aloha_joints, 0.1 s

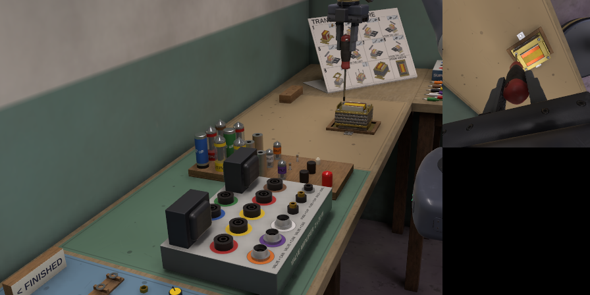R joints 51 54 38 1 88 55, 446 -477 1041, 2 1 -100, -96 29 -1, 32. Torso joints 516. Base. Camera 98 1006 1329, 44 -82 -37, -89 -45 -7
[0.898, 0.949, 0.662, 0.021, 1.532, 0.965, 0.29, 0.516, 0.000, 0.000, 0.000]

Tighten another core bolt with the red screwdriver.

[0.895, 0.955, 0.650, 0.016, 1.544, 0.479, 0.21, 0.516, 0.000, 0.000, 0.000]
